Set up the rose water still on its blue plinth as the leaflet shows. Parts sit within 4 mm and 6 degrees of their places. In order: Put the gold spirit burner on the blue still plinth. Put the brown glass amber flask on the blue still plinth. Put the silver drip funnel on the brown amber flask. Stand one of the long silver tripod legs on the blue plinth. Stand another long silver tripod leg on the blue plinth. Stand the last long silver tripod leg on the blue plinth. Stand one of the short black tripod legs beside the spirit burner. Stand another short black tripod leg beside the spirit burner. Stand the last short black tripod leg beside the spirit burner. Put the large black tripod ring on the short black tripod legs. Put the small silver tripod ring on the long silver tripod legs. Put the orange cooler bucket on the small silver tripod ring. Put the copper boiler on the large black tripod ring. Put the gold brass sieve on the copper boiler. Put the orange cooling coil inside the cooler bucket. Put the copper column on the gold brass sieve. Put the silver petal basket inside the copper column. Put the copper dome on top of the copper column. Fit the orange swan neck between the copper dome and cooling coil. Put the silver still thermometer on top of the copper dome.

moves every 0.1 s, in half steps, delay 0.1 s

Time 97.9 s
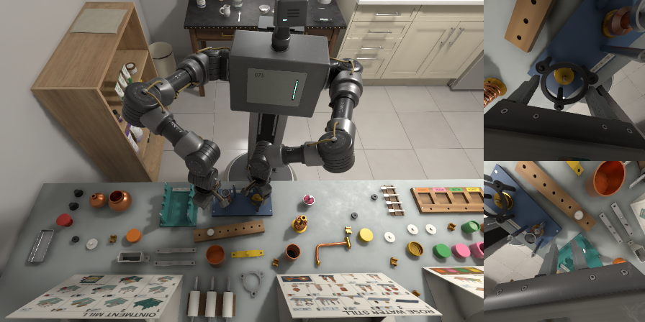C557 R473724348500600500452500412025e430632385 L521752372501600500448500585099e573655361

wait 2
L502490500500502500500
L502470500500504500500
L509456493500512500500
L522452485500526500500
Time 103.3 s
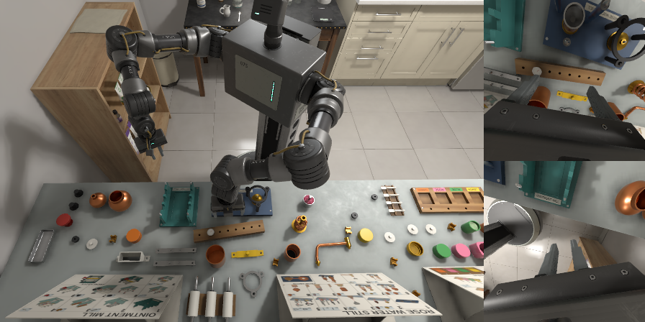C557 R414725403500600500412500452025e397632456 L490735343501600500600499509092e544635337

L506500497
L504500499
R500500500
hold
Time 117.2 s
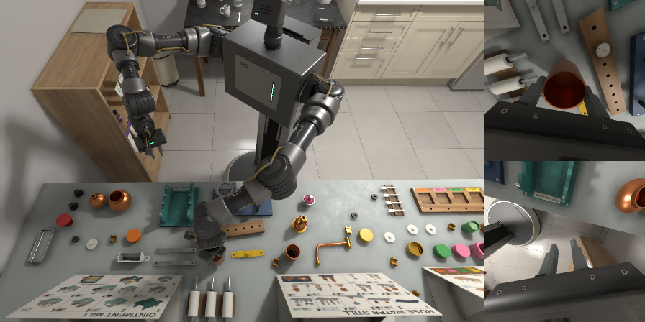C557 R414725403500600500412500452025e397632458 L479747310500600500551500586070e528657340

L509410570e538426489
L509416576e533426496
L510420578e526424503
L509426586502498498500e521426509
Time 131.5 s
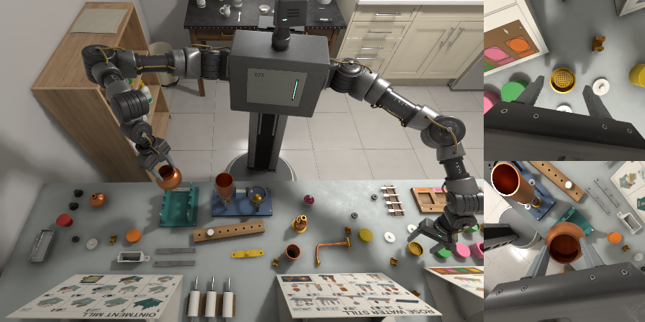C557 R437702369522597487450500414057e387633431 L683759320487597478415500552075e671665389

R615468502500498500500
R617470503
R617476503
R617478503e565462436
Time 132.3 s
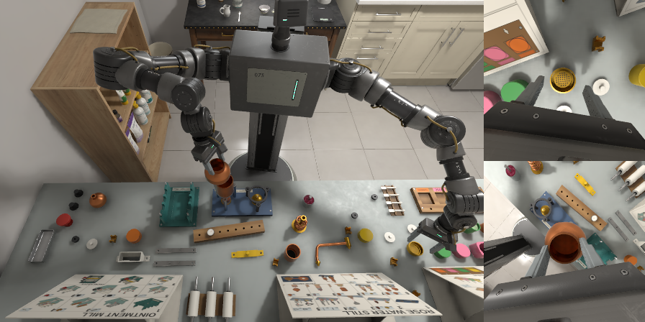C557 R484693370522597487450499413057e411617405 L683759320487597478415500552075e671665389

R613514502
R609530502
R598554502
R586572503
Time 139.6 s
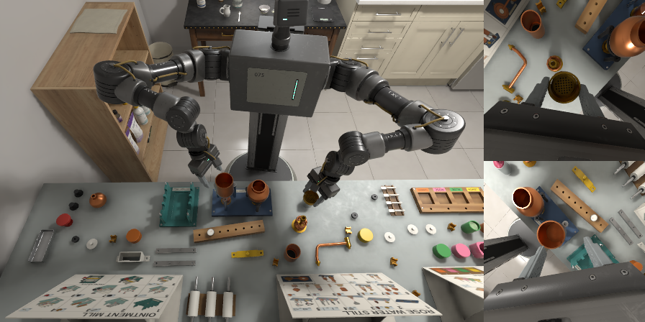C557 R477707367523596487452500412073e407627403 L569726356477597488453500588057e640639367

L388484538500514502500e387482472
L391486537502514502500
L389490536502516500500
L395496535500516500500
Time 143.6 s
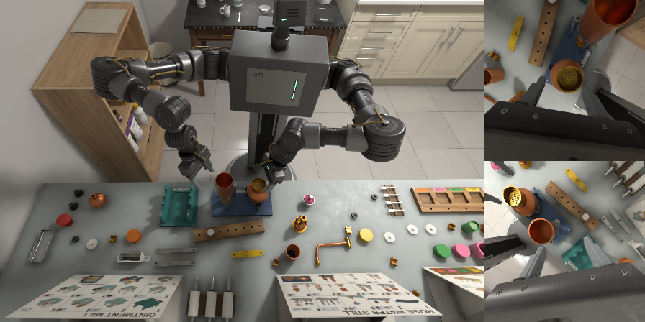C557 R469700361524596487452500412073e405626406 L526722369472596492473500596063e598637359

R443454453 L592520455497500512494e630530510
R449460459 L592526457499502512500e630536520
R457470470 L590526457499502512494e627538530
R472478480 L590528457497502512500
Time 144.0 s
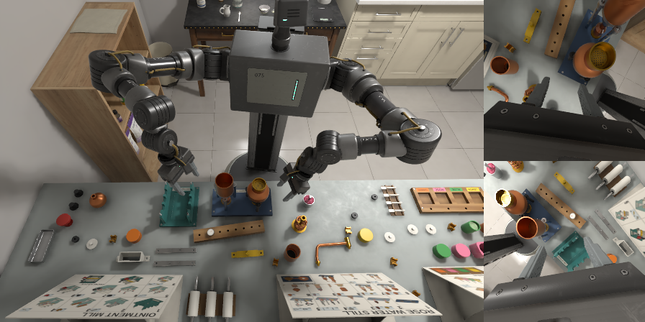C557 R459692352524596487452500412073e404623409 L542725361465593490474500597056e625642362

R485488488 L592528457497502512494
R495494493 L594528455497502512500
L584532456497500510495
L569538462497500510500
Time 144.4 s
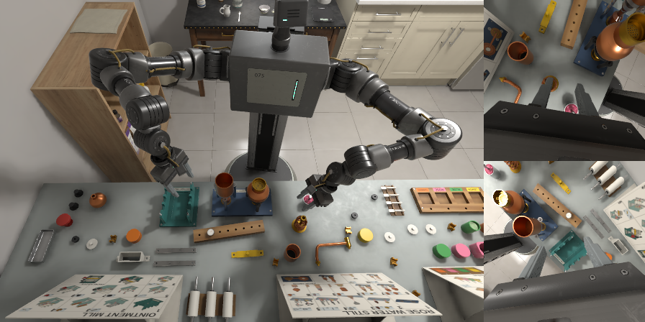C557 R455689349523596487452500412073e404621410 L564731350456589489476500597039e649651371

L544540469497500508500
L519534480499500506500
L501524490
hold
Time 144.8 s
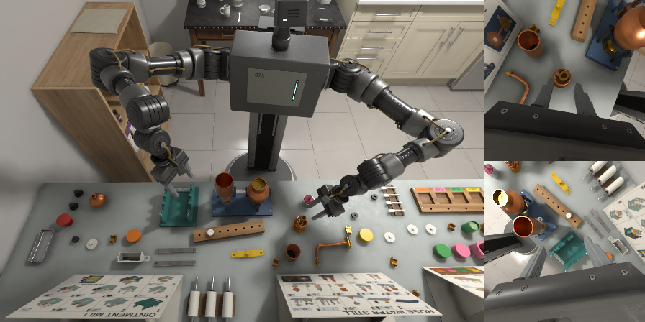C557 R455689349523596487452500412073e404621410 L572739345451587488476500597039e659658377

hold
hold
hold
hold
L490518497e487504490
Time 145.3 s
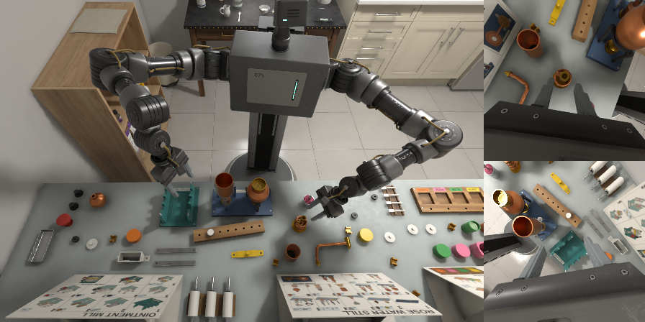C557 R455689349523596487452500412073e404621410 L571740345451587488476500597039e659659377

L480534496
L476544495
L476542495
L482534496
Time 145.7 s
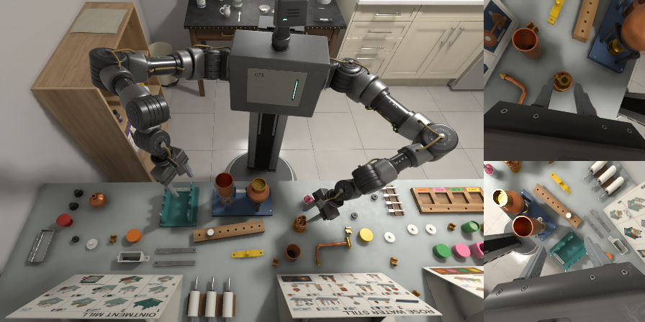C557 R455689349523596487452500412073e404621410 L568745344451587488476500597039e655662374

L488522497
L494510499
L498504500
hold
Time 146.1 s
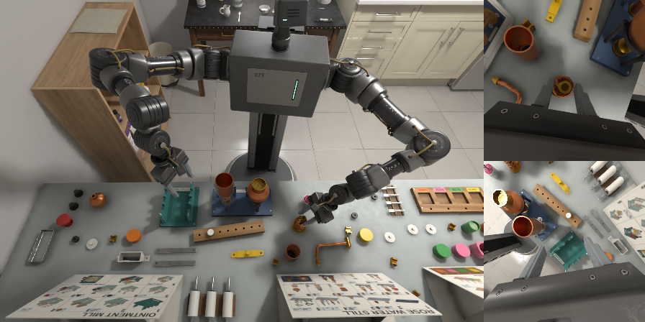C557 R455689349523596487452500412073e404621410 L565751343451587488476500597039e652666373

L500500500498500500461
hold
L500500500500500500500
hold
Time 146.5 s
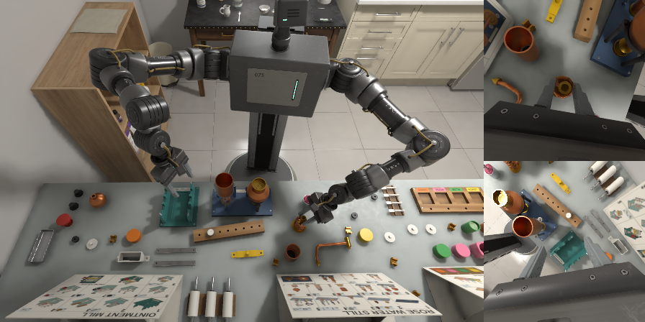C557 R455689349523596487452500412073e404621410 L565751343451587487476500597026e652666373

hold
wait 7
L500476500
L496448501
L483418506500502500500e495446493
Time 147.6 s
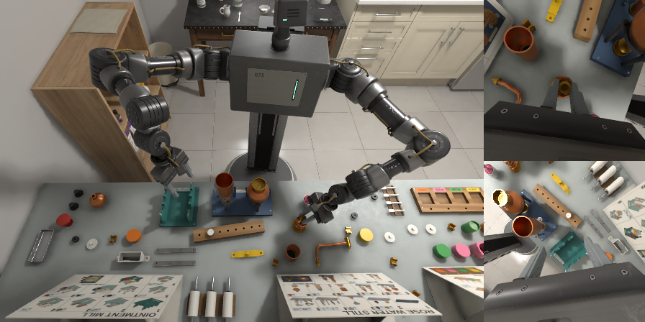C557 R455689349523596487452500412073e404621410 L565749343451587488476500597021e652665373

R500498502e500498502 L468402514500504500500e483434488
Re502496502 L449398518500506500500
L439404521500508500500
L431408524500508500500
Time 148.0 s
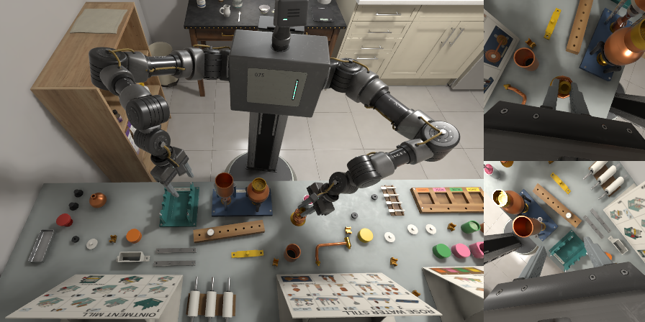C557 R455689349523596487452500412073e404621410 L559731346451587489478500597021e650653371

L426414527500508500500
L420416528500508500500
L418420530500508500500e430440481
L414428529500508500500e423440484
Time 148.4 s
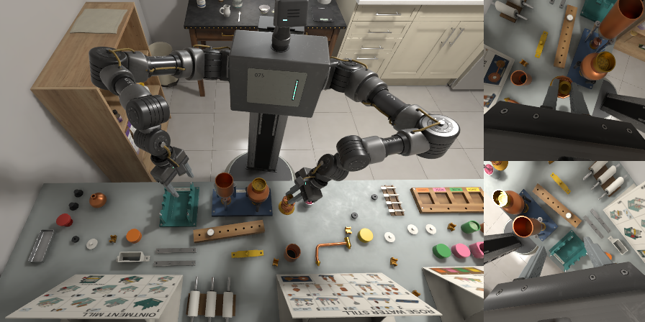C557 R455689349523596487452500412073e404620410 L544713351451587491483500599021e638641366

L411434531500508500500e419446488
L407440533500508500500e410452491
L403446534500508502500e406458494
L397456535500506502500
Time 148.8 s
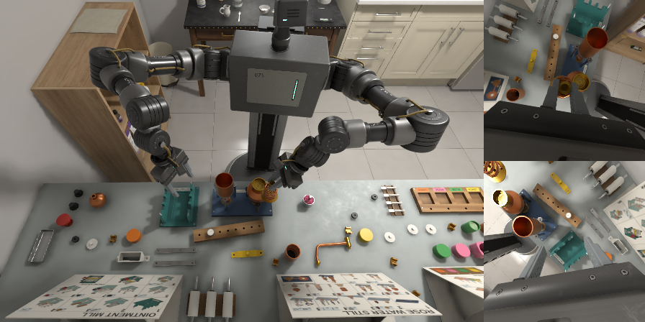C557 R455689349523596487452500412073e404621410 L526699357451587494489500599021e621630364

L395466537500506502500
L394478539500508500500
L395486537500508500500
L401498534500506500500e400494510
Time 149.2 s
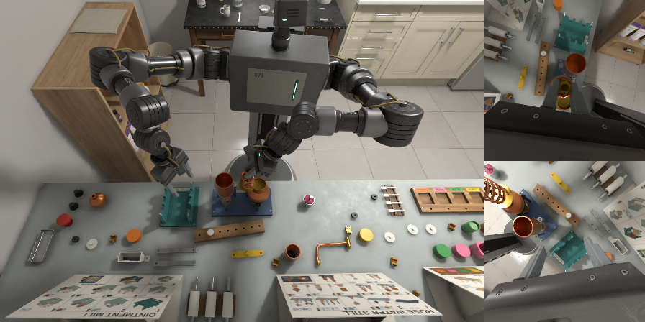C557 R455689349523596487452500412073e404620410 L504692365450587497494500600021e600624363

L411508531500506502500e414500511
L441520523
L470524512
L492516503
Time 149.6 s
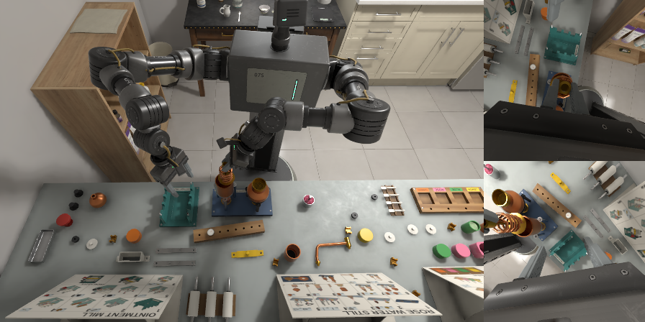C557 R454689349523596487452500412073e404621410 L486693371450587499498500600021e582624365

L500506500
hold
hold
hold
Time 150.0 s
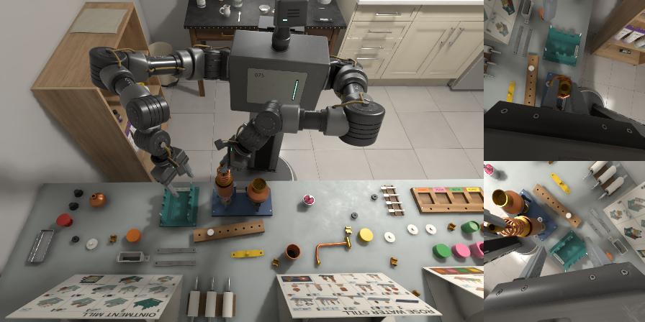C557 R455689349523596487452500412073e404620410 L485695371450587499498500600021e580626365

hold
hold
hold
hold
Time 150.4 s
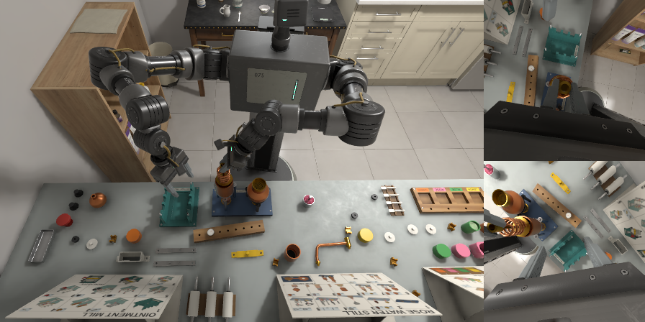C557 R455689349523596487452500412073e404620410 L485696371450587499498500600021e580626365

L500506500
L500514498
L500516498
L500514498
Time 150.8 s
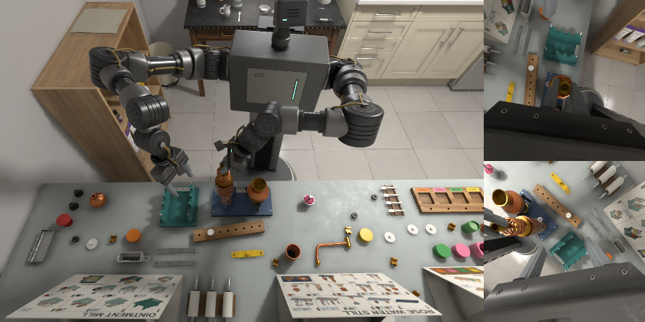C557 R455689349523596487452500412073e404620410 L485697371450587499498500600021e580627364

L502514500
L502512502
hold
L500502500
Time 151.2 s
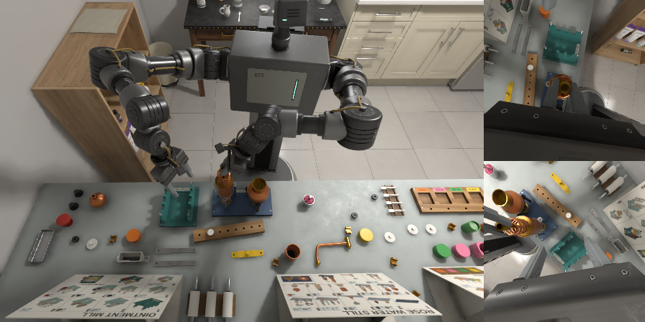C557 R455689349523596487452500412073e404620410 L485700371450587499498500600021e580629364

hold
hold
hold
L500516500
L500536500
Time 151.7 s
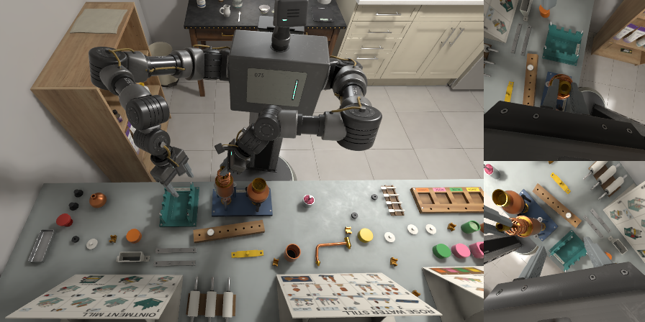C557 R455689349523596487452500412073e404620410 L485700371450587499498500600021e580629364

L502552500
L502554500
L502550502e497530494
L500542502
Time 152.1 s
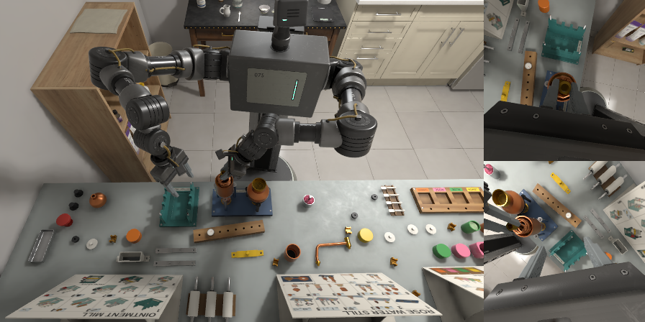C557 R455689349523596487452500412073e404620410 L485710371450587499498500600021e579636362

L500530502
L500520500
hold
L502504500
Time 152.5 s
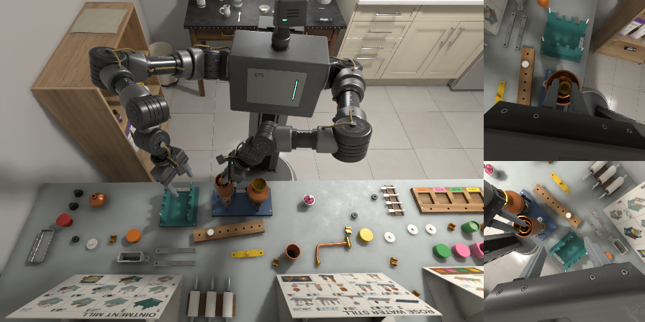C557 R455689349523596487452500412073e404620410 L485717371450587499498500600021e578641361

L502500500
hold
hold
L500500500500502500514
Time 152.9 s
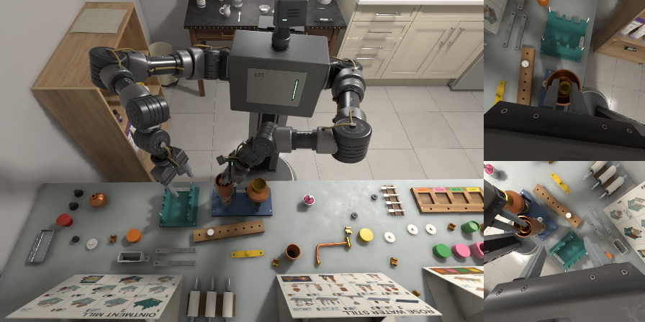C557 R455689349523596487452500412073e404620410 L485717371450586499498500600021e578641361

hold
hold
hold
L500496500
L500476500
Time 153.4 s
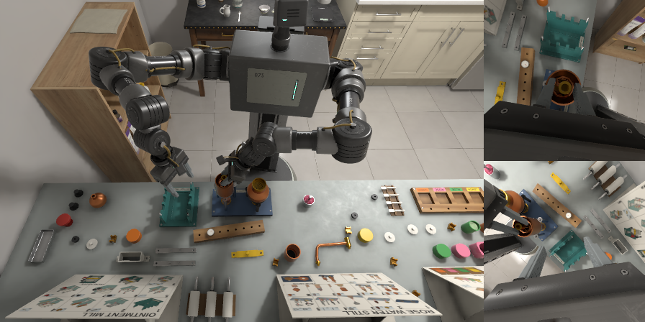C557 R455689349523596487452500412073e404621410 L485717371450587499499500600035e578641361

L504452499500498498500
L518432486501496494500
L536430472501496488508e521434513
L559460451502494482500e529450508
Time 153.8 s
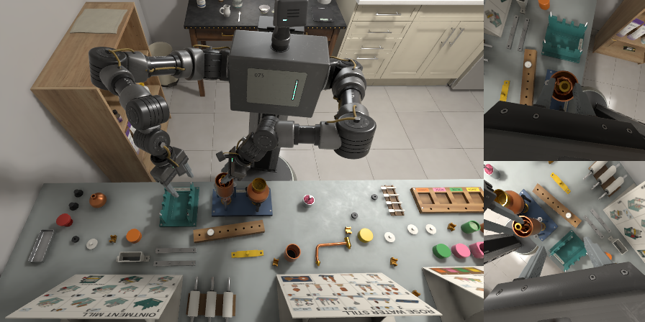C557 R455689349523596487452500412073e404621410 L485711370451587499498500600035e580635362

L577504435503492478509e532478500
L583536430502492480500e535500494
L583548430502492482505
L581552434502492484500
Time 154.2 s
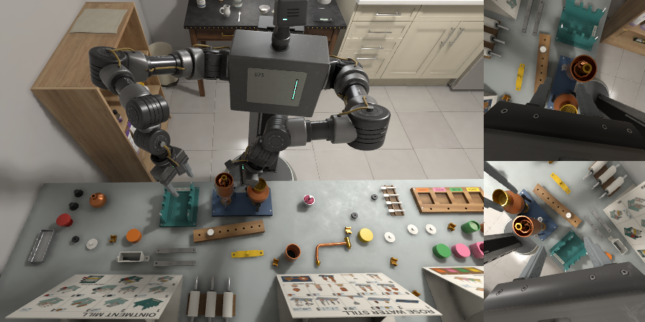C557 R455689349523596487452500412073e404621410 L500707358463593498492499600048e586629363

L579554433502492484505
L577554433502494484500
L579554433502494484504
L579554433502494484500
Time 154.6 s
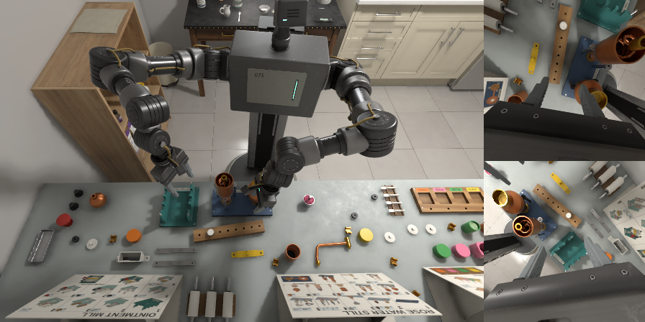C557 R455689349523596487452500412073e404621410 L517718344474597498487498599058e592634360

L579552433500492486505e511516495
L579554433500492484500e507522495
L579552435500494484506e495524495
L576556437502494482500
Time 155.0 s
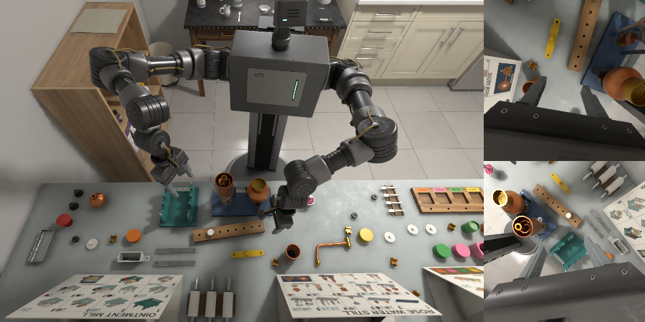C557 R455689349523596487452500412073e404620410 L531728332483599499483499599067e595638359

L574558437502492482500
L566560444502492484500
L556560455500494488500
L536548470
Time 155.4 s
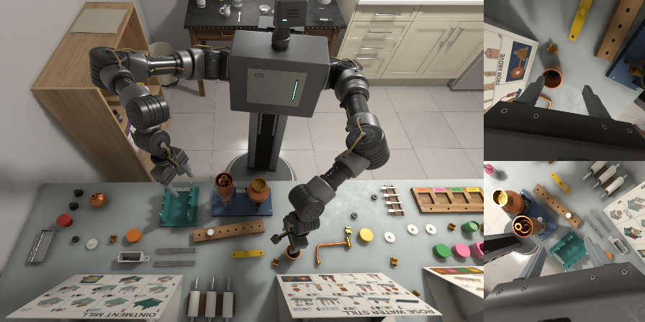C557 R455689349523596487452500412073e404621410 L549741317497600500477499597073e591646358

L518534486499500496503
L507520495
hold
hold
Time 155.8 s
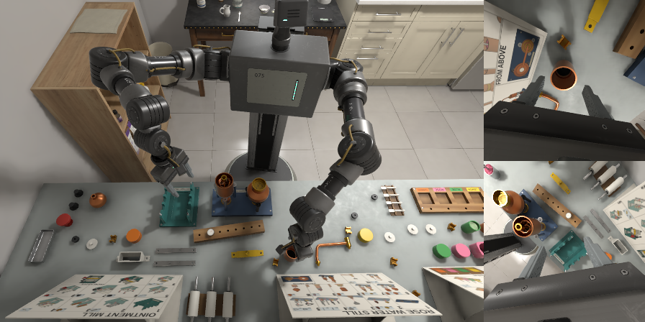C557 R455689349523596487452500412073e404621410 L554749313500600500476500597076e588653358

hold
hold
L500518500
L498538498
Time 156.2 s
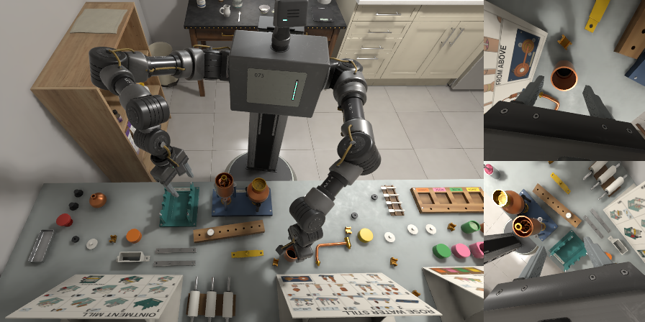C557 R455689349523596487452500412073e404621410 L554749313500600500476500597076e589653358

L498550498
L498546498e494548503
L500538500e496542503
L502526502
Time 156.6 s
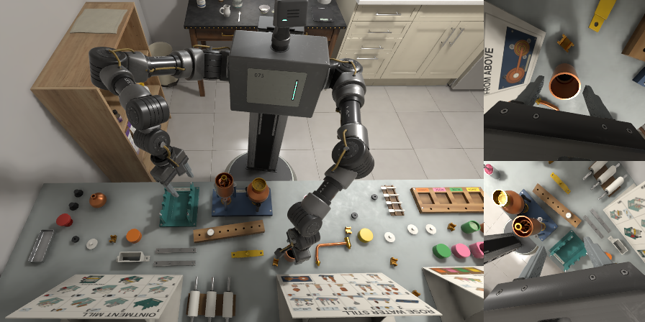C557 R455689349523596487452500412073e404621410 L554758312500600500476500597076e586661358

L500512500
L500506502
hold
L502500500500500500460
